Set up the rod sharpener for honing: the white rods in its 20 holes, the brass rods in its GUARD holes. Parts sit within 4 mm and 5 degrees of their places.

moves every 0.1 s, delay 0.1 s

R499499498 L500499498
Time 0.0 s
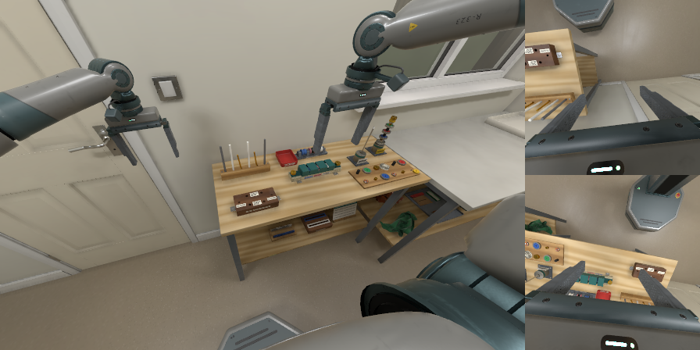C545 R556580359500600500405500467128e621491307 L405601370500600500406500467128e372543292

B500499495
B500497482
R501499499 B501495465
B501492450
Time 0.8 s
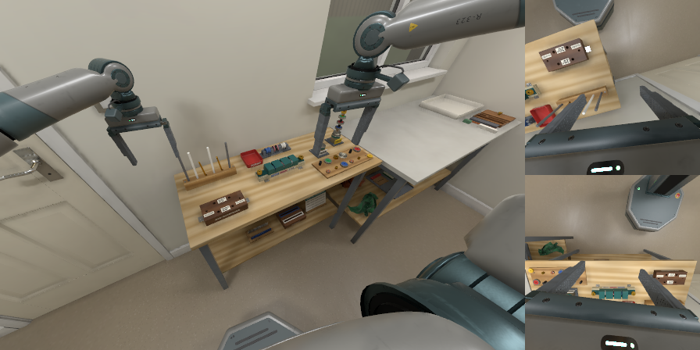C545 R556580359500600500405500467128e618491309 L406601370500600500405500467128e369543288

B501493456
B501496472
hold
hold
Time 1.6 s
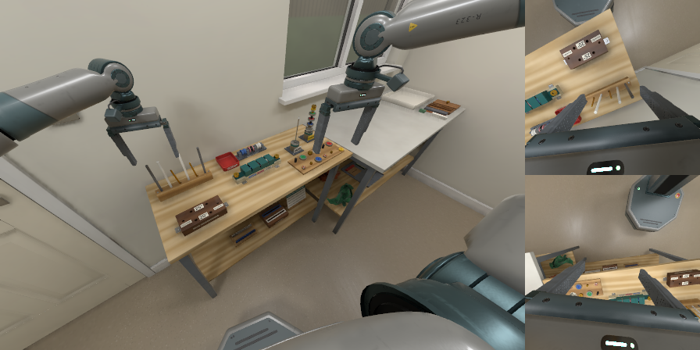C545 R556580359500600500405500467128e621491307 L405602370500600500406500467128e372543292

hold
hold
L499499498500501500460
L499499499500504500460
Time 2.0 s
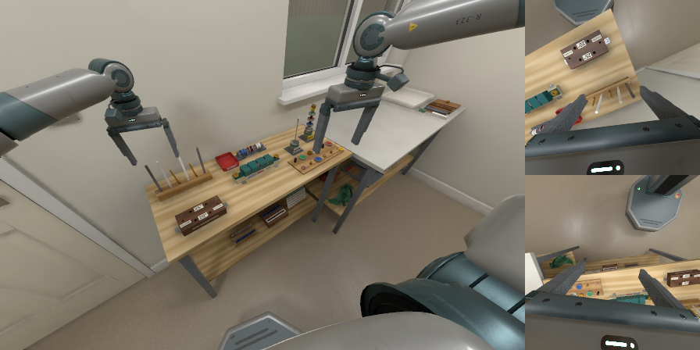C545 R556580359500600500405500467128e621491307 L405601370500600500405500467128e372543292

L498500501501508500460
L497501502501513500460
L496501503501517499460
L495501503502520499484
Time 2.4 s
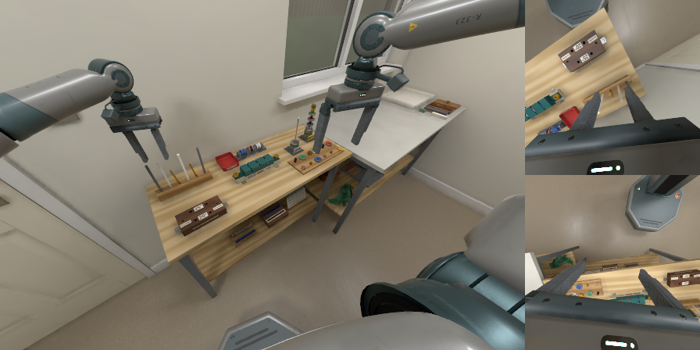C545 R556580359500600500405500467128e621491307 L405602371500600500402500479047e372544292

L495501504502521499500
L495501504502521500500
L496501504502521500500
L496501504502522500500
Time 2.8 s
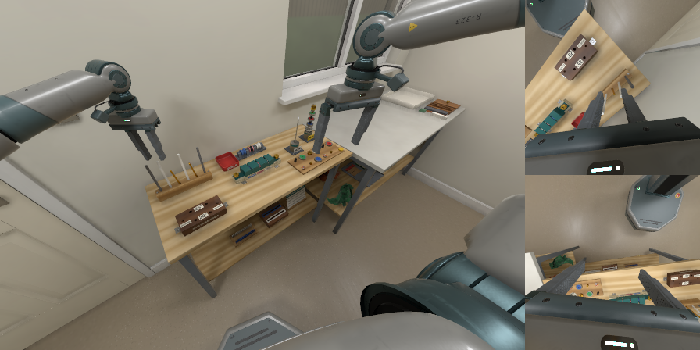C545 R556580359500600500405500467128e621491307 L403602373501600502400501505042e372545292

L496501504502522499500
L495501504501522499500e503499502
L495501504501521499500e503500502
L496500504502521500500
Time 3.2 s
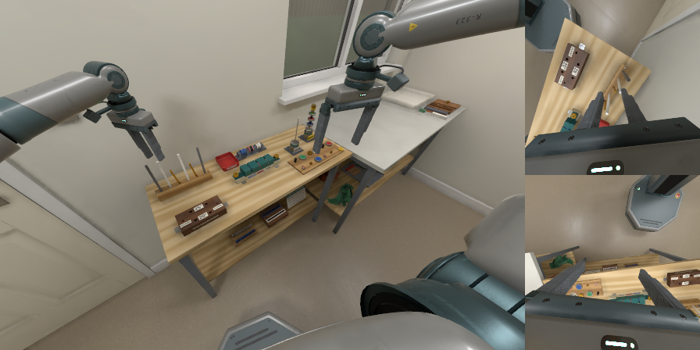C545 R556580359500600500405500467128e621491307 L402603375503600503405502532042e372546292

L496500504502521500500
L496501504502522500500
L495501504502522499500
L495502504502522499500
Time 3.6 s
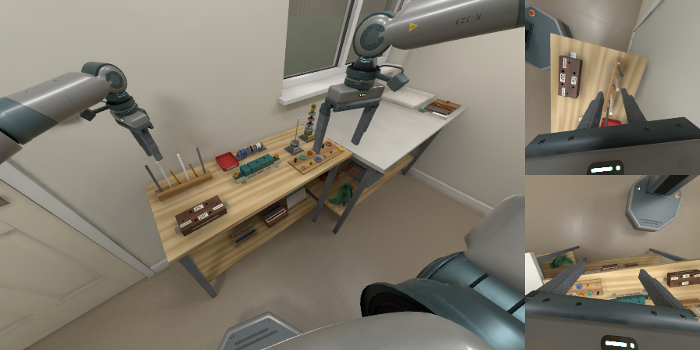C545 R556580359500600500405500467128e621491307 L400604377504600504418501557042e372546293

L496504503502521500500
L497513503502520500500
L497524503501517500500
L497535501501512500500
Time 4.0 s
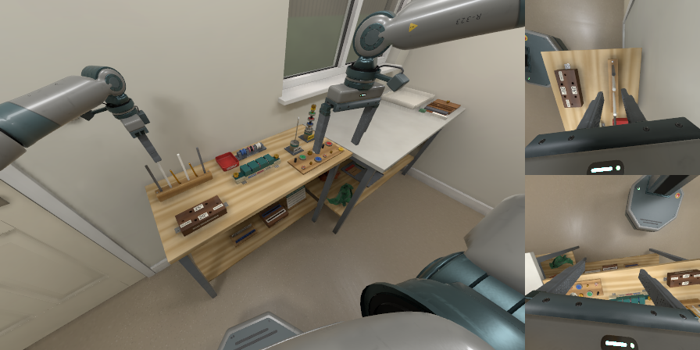C545 R556580359500600500405500467128e621491307 L399607379506600505436500576042e372548293

L498541500e501521502
L499537499501502500500e500518500
L500530498
L500519498
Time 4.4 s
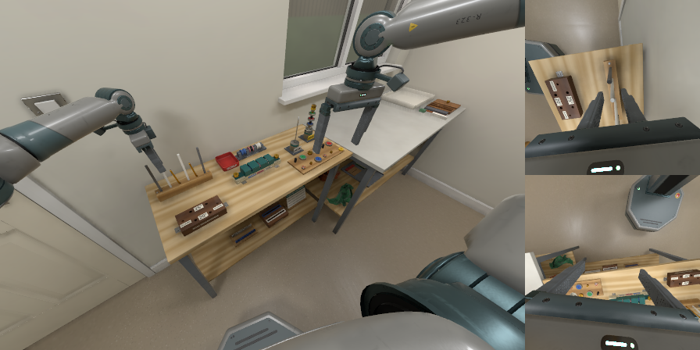C545 R556580359500600500405500467128e621491307 L399621379507600505442500581042e372555293

L500511498
L499504499500500500500
hold
hold
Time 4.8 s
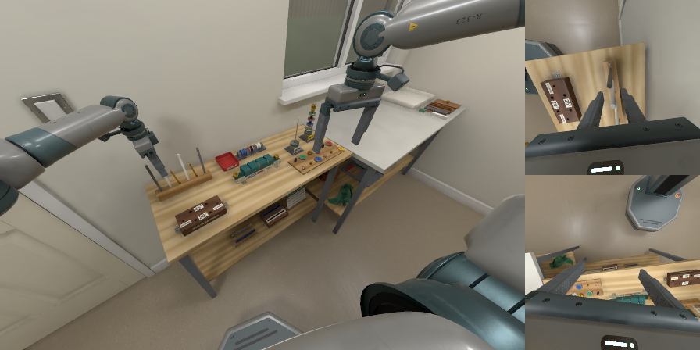C545 R556580359500600500405500467128e621491307 L399625379507600505442500581042e372558293

hold
hold
hold
L500499498
L500498497
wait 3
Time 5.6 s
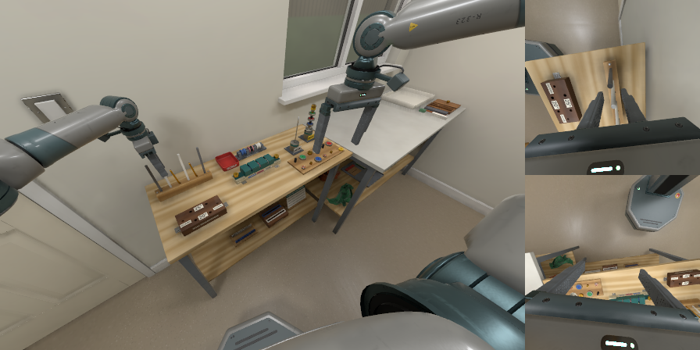C545 R556580359500600500405500467128e621491307 L399625379507600505442500581042e372558293

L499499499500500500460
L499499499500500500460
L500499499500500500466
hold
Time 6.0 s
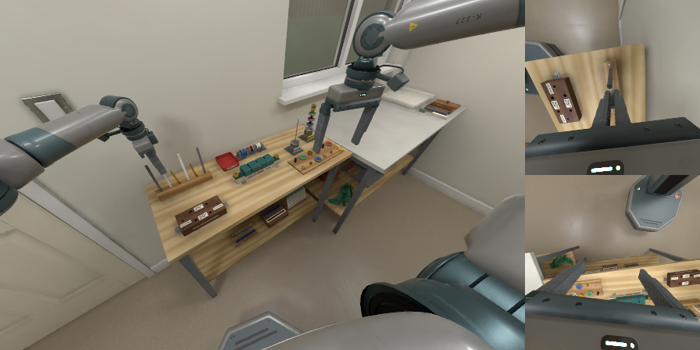C545 R556580359500600500405500467128e621491307 L398625379507600505442500581009e372558293

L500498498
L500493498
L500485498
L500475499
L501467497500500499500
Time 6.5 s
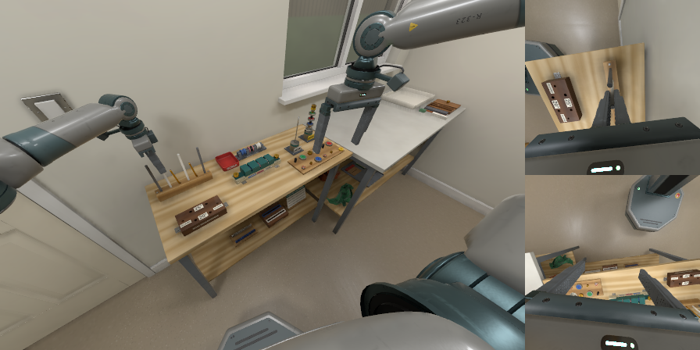C545 R556580359500600500405500467128e621491307 L399623379507600505442500581009e372557293

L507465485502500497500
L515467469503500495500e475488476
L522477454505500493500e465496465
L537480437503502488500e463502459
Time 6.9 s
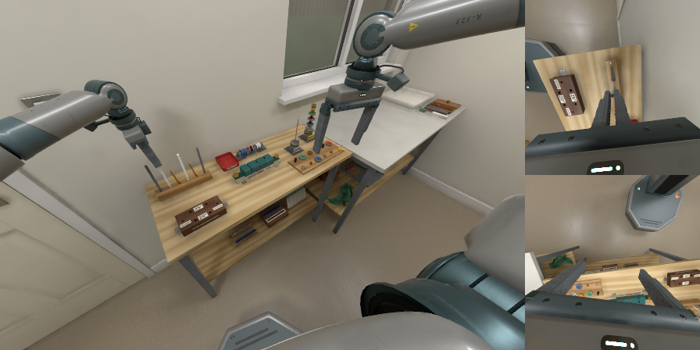C545 R556580359500600499405500467128e621491306 L399613376507599510441496581009e367553287

L547486421500503486500
L545487420501502487500
L534494435502501488500
L522502458501500490500
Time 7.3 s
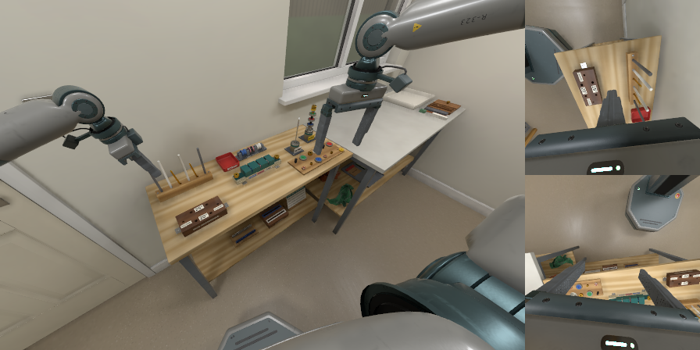C545 R556580358500600500405500467128e622491307 L411607355519597518442496582000e352554272

L511504480
hold
hold
hold
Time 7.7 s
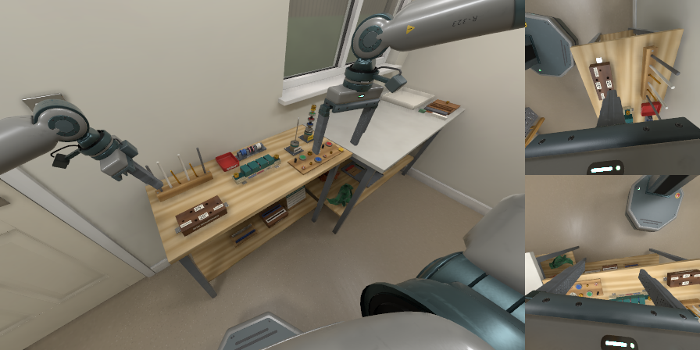C545 R556581359500600499405500467128e621491307 L417608344527594519442500581000e349557263

hold
hold
hold
hold
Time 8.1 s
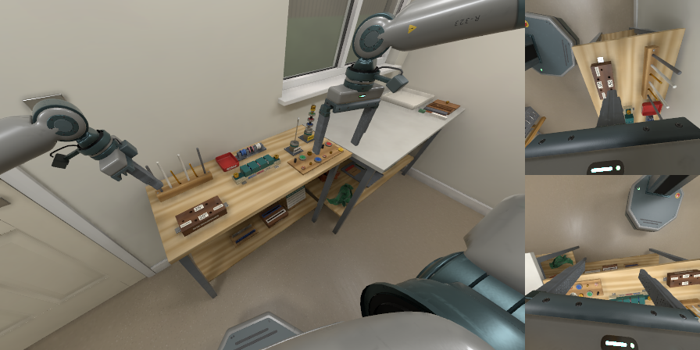C545 R556580359500600500405500467128e621491308 L417607344527594519442500581000e348557264

L496496507499500501540
L491492516498500503540
L484487530497500505530
L479484539496500507500
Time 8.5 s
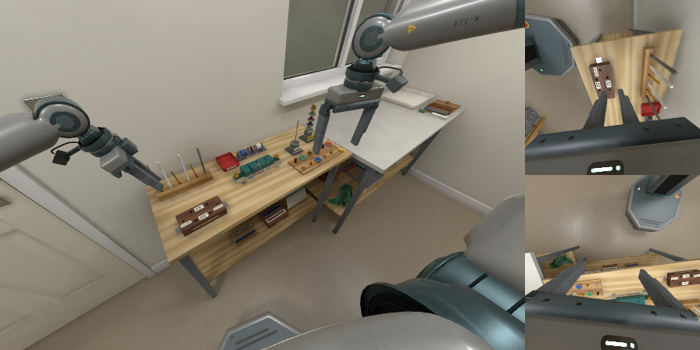C545 R556580359500600500405500467128e621491308 L416606346526595517442501581040e349557266

L476482546495500508500
L474482548495500508500
L474484548495500509500e536479541
L474490546496500509500e539480541
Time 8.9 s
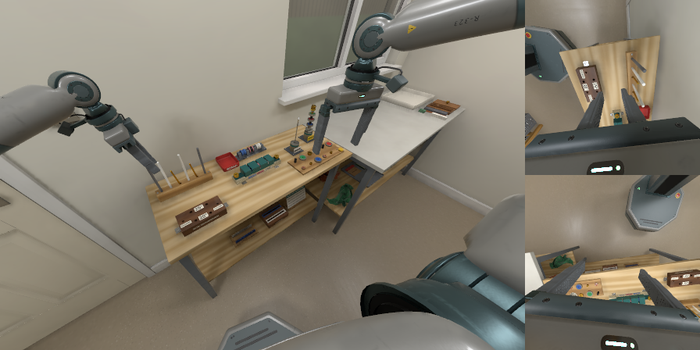C545 R556580359500600500405500467128e621491307 L407601362518598511442501582042e358551279

L478506539496500508500
L483523530498500506500
L489536518499500504500
L494541508
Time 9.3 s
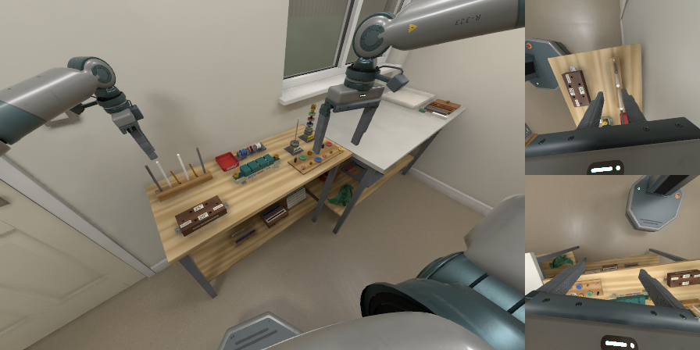C545 R556580359500600500405500467128e621491307 L399601377510599505442501582042e370547292

L497542501
L499540499
L499535499
L500527499
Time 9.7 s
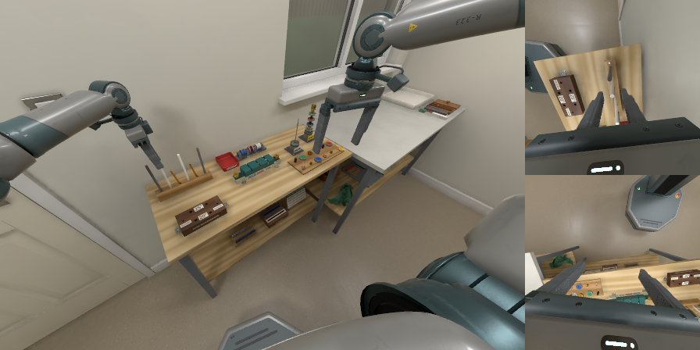C545 R556580359500600500405500467128e621491307 L398617379508600505442501582042e372555293

L500518498
L500510498
hold
hold
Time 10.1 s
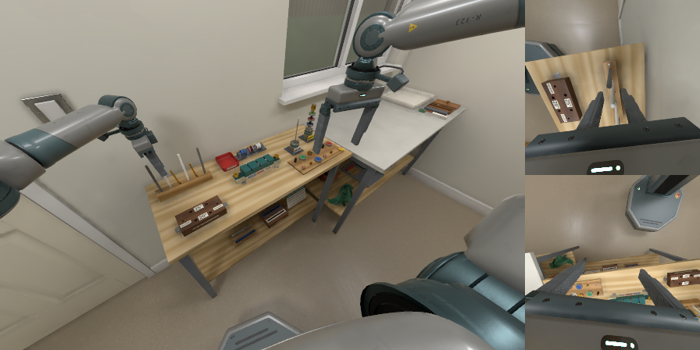C545 R556580359500600500405500467128e621491307 L398625379507600505442500582042e372560293

hold
L500499499500499500460
L499499499500500500460e503497503
L500499499500500500475
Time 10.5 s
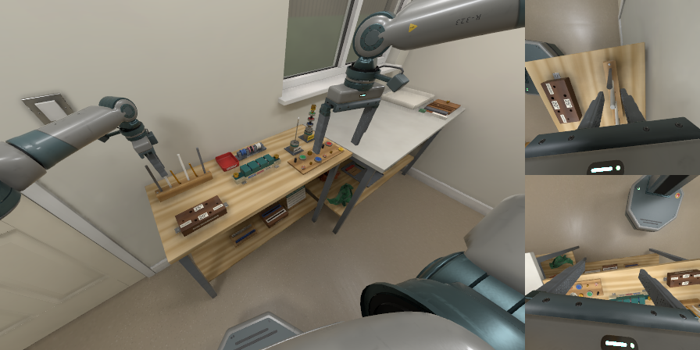C545 R556580359500600500405500467128e621491307 L398625379507600505442500582025e372560293

hold
L500498498
L500492499
L499485499
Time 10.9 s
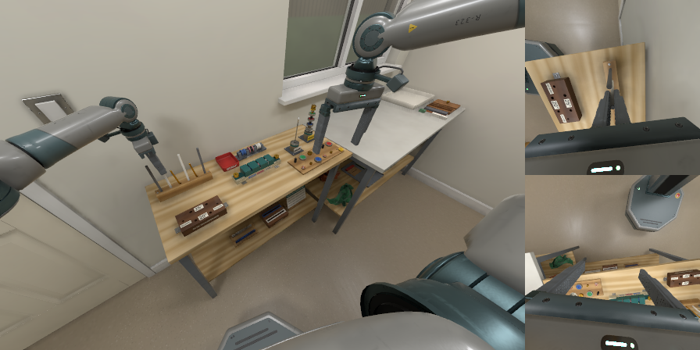C545 R556580359500600500405500467128e621491307 L398625379507600505442500582009e372559293

L499475499
L501468496
L507465484502500498500
L515467469503500495500
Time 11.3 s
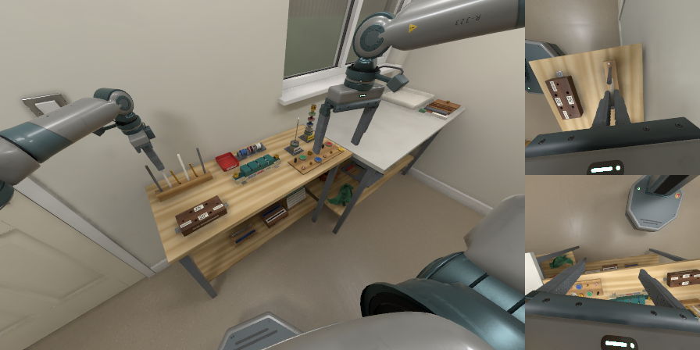C545 R556580359500600500405500467128e621491307 L398618379507600505442500582009e372555293

L522476454505500492500e464498464
L527486445506500490500e461504457
L529493440506500490500e462508453
L531495439506500489500
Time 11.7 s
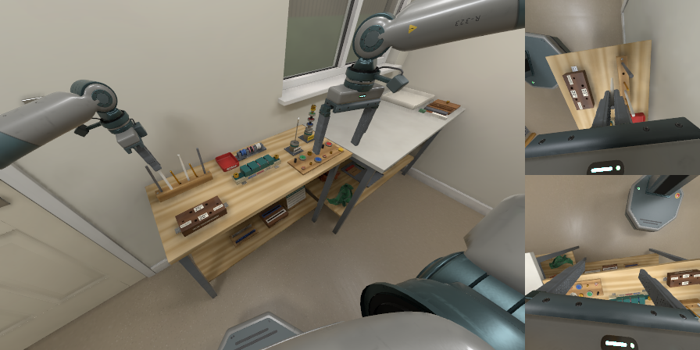C545 R556581359500600500405500467128e621491307 L405609366514598512442499581009e360554281

L531495440506500489500
L531496440506500489500
L531498441505500490500
L530502446505501490500
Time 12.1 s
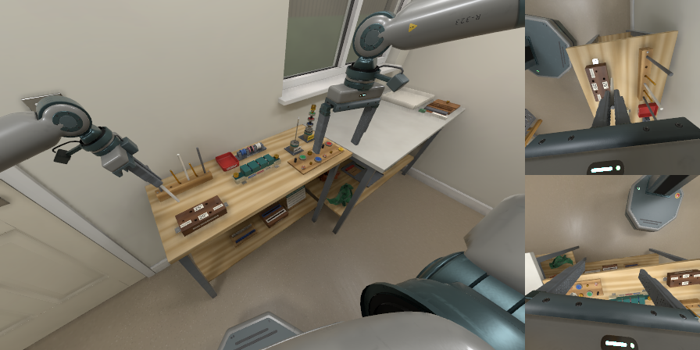C545 R556580359500600500405500467128e621491307 L416607344526594520441499581009e348557264

L525510463503501493500e489512475
L518518482e495511489
L510518496500500498500
L506513500500500499500
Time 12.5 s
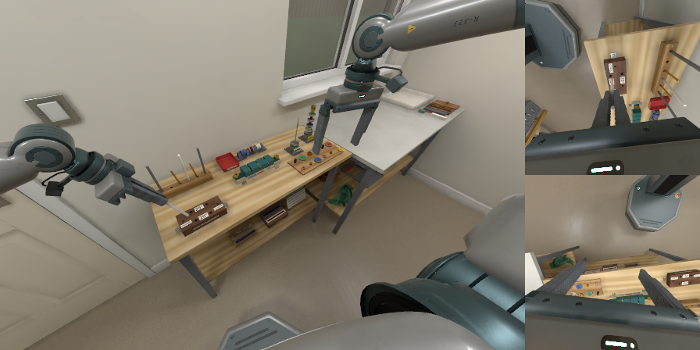C545 R556581359500600500405500467128e621491308 L425611331534591525442500581009e343562254

L502505500
hold
hold
L500499499
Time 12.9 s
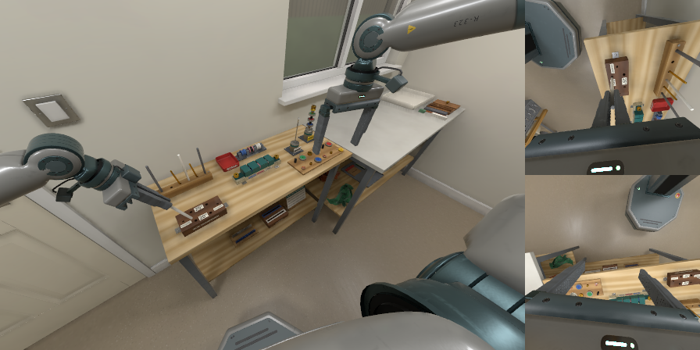C545 R556581359500600500405500467128e621491308 L426614330535590525442500581009e343564254

hold
hold
hold
hold
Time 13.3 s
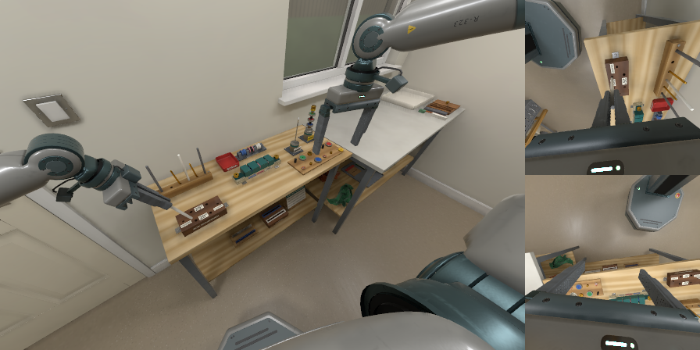C545 R556581359500600500405500467128e621491308 L426614331535590525442500581009e344564254

L503506501
L505513503
L505517503
L504515503501500500500
L504514502
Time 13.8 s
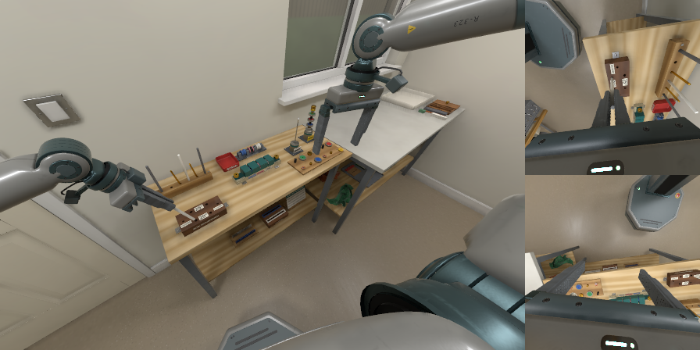C545 R556581359500600500405500467128e621491308 L428618332535591524442500581009e344566255

L505514502
L505514503
L505515503
L504512502
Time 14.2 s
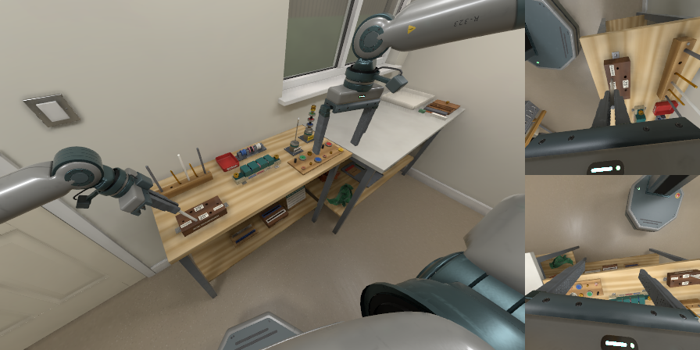C545 R556581359500600500405500467128e621491308 L429624333535590525442500581009e345569257

L503508501
hold
L501501499
hold
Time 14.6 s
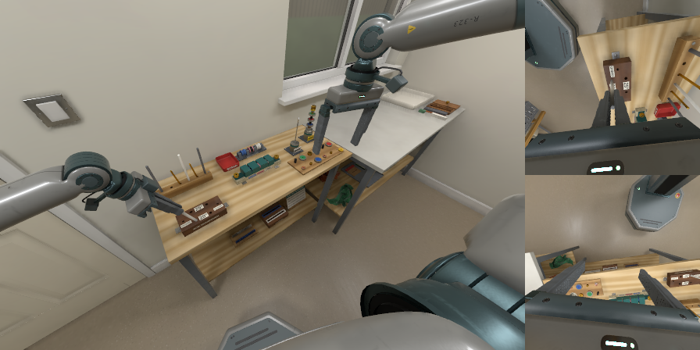C545 R556581359500600500405500467128e621491308 L430627334535590525442500581009e346571258

hold
L501501499500500500533
hold
hold
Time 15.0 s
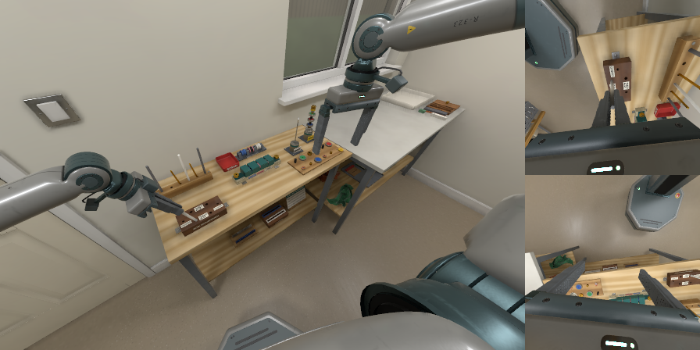C545 R556581359500600500405500467128e621491308 L430627334535590525442500581016e346571258

L500499499
L499493498
L497483497
L495468496
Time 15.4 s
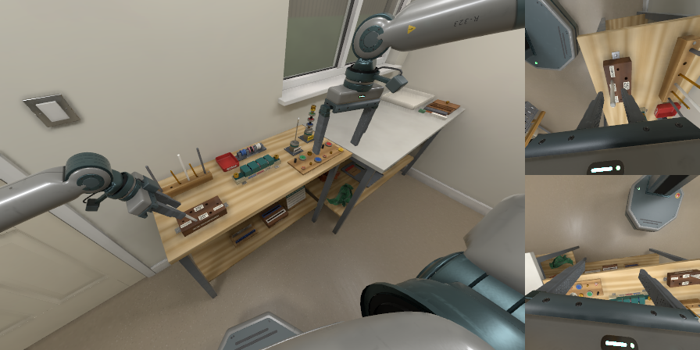C545 R556581359500600500405500467128e621491308 L430627334535590525442500581042e346571258

L493454494
L489447497e497470499
L483446504499501501500
L476457518499501502500
